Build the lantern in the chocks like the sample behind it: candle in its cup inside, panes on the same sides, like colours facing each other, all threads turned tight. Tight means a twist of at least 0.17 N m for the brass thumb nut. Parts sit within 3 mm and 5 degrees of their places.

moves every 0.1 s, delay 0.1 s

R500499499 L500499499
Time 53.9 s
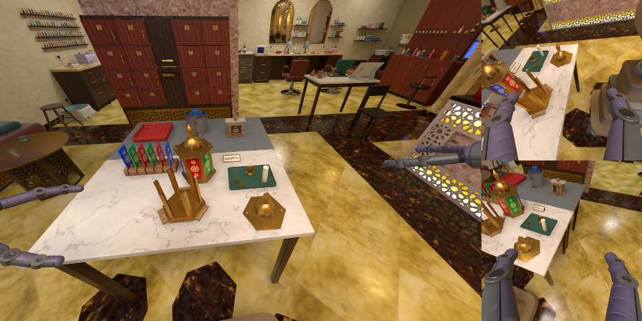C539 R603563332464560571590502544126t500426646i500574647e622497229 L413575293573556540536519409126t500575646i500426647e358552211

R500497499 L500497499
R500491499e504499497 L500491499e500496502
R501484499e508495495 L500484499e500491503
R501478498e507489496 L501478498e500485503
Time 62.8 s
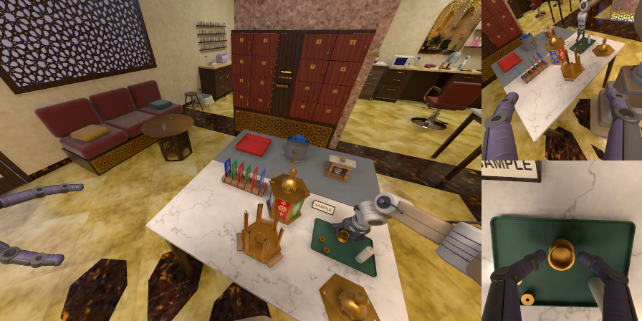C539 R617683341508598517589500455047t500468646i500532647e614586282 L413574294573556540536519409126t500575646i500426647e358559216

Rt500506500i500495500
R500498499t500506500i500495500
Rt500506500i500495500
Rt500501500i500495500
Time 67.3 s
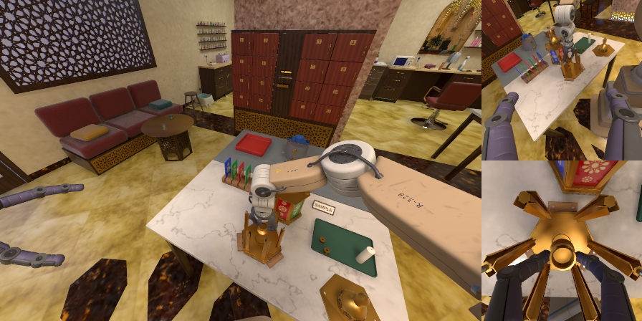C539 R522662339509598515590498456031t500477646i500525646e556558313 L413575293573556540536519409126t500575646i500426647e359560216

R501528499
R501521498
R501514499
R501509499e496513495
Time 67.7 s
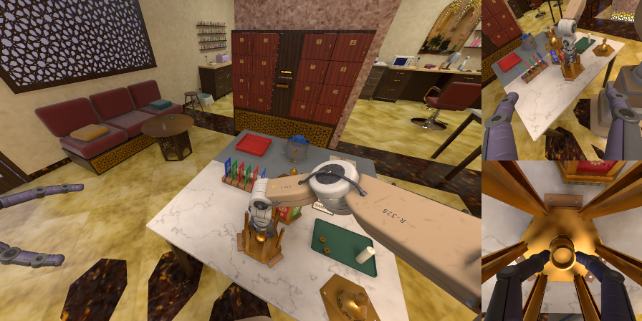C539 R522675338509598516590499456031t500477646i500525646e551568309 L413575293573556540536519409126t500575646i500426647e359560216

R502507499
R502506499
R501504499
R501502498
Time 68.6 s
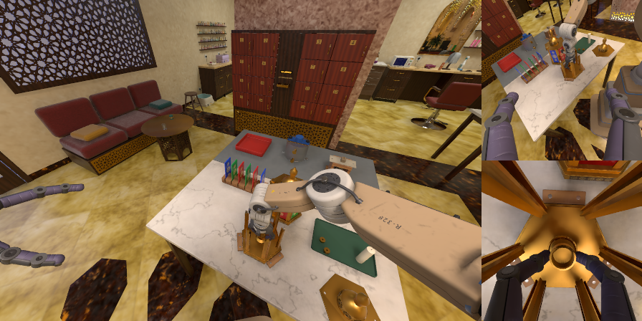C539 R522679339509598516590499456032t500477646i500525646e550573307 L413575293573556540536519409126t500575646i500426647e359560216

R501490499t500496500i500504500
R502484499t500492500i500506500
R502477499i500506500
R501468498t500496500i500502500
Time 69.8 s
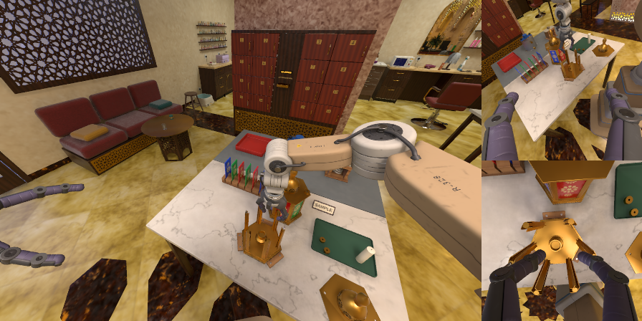C539 R531641341508599510581500442047t500468646i500532647e567548315 L413575293573556540536519409126t500575646i500426647e359560216

R556499509492529508500
R557500506493530509500
R557501502494530510500
R555503498495529510500
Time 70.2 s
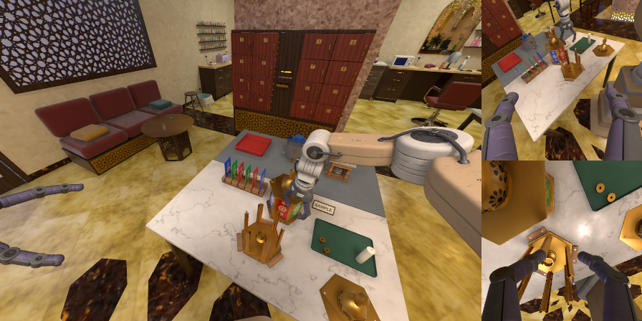C539 R554642345496600498549500413047t500468646i500532647e588549312 L413575293573556540536519409126t500575646i500426647e359560216

R554505495497529510500
R554508492498529511500
R553510489499529511500
R554513485501530511500
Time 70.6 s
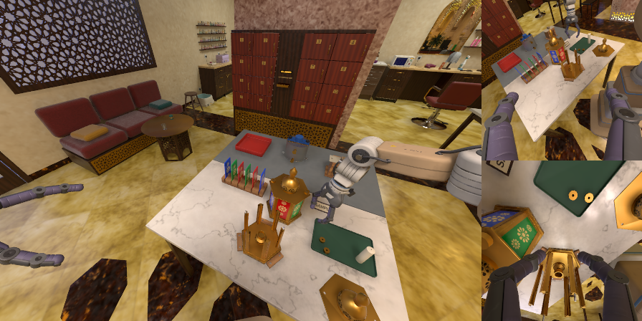C539 R578645343478598499505500400047t500468646i500532647e610553301 L413575293573556540536519409126t500575646i500426647e359560216

R551513482502529511500
R550513479503529511500
R550514476505530511500
R548514472506530510500
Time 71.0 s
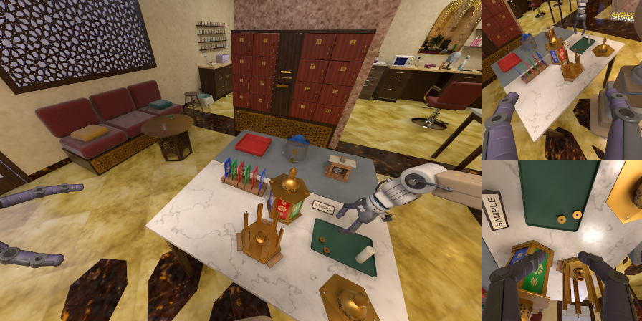C539 R599651336465593514461500408047t500468646i500532647e628556282 L413574293573556540536519409126t500575646i500426647e358560216

R547513469507529509500
R542512470508527508500
R535511472507523507500
R526511477505517505500
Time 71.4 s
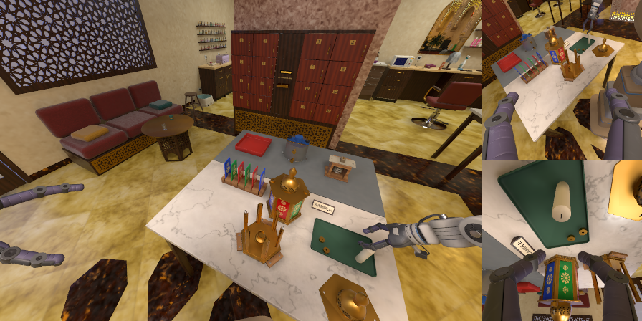C539 R619657325465586538427500432047t500468646i500532647e638553263 L413575294573556540536519409126t500575646i500426647e358559217

R516511485504511502500
R508510492503507501500
R503508495
R501504496501501500500
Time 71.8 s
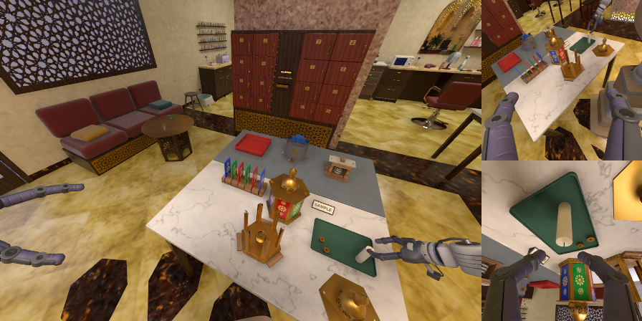C539 R626662319468582547417500444047t500468646i500532647e639554259 L413575294573556540536519409126t500575646i500426647e358559217

hold
hold
hold
R498507499t500502500i500497500
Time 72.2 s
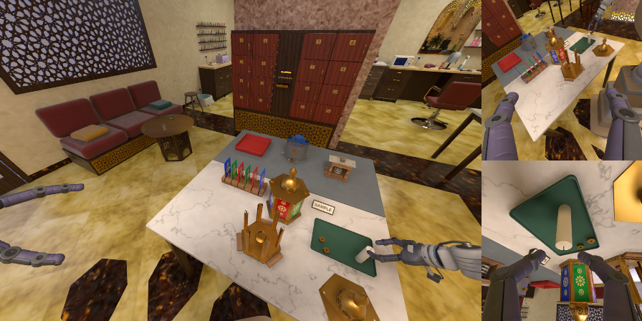C539 R626663319469582548417501444047t500468646i500532647e638554259 L413575294573556540536519409126t500575646i500426647e358559217

R496514500499500501500t500506499i500491498
R497515499t500502500i500497500
R499512499t500507499i500491498
R499507498t500502500i500498500
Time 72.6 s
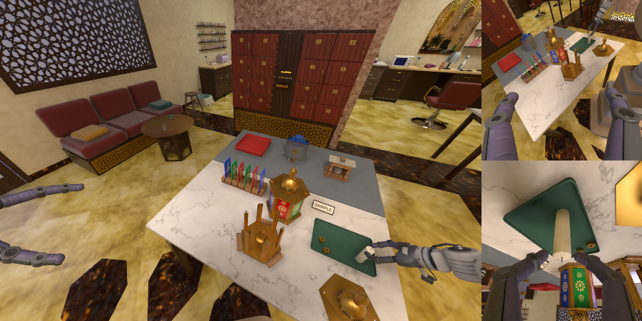C539 R625668319468582547417499444038t500472646i500526646e637559262 L413575294573556540536519409126t500575646i500426647e358559217

Rt500500501i500501501
R500499499
Rt500498500
Rt500506500i500495500
R500499499501500500500t500506500
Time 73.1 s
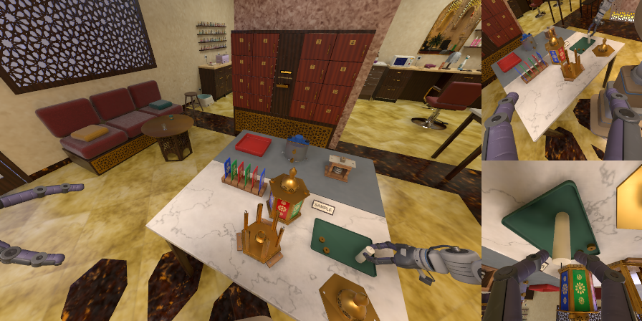C539 R625670319468582547417499444037t500473646i500526647e637561262 L413575294573556540536519409126t500575646i500426647e358559217

hold
Rt500506500i500495500
Rt500506500i500495500
Rt500502499i500497499
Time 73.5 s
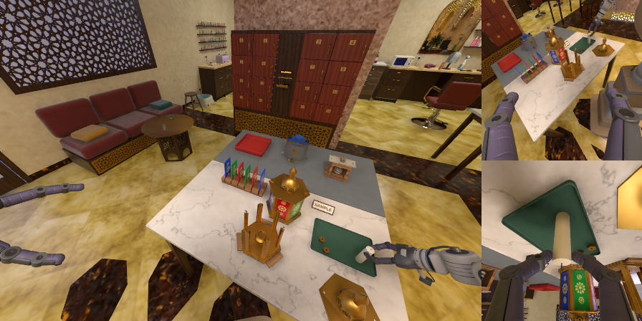C539 R625670319468582548417500444025t500479647i500521647e636561262 L413575294573556540536519409126t500575646i500426647e358559217

R500498499t500506497i500490496
R500495499t500510495i500483493
R500490500t500512495i500482493
R499481499t500512496
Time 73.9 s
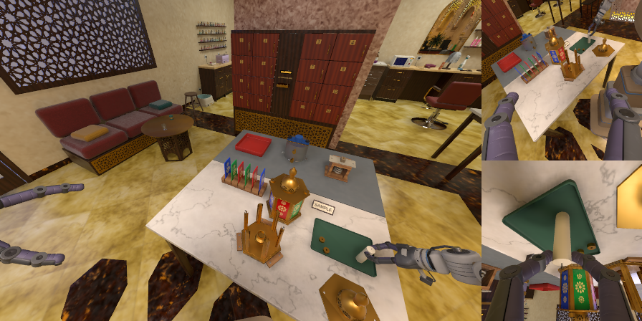C539 R625669319468582548417500444023t500481646i500520646e637560262 L413575294573556540536519409126t500575646i500426647e358559217

R498472499
R490464501
R479460504500500500500
R463463507
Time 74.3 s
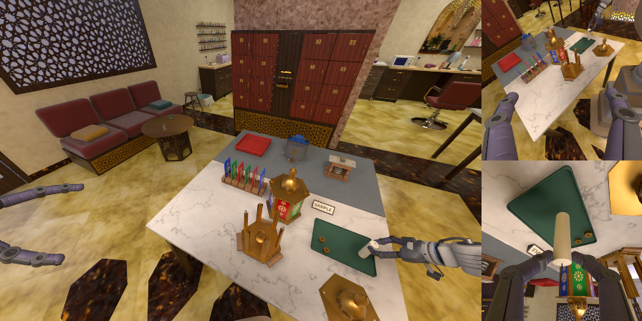C539 R622656319468582548417500445022t500481646i500520646e639551257 L413574294573556540536519409126t500575646i500426647e358559217

R449468509
R443470510
R441470510
R441470511
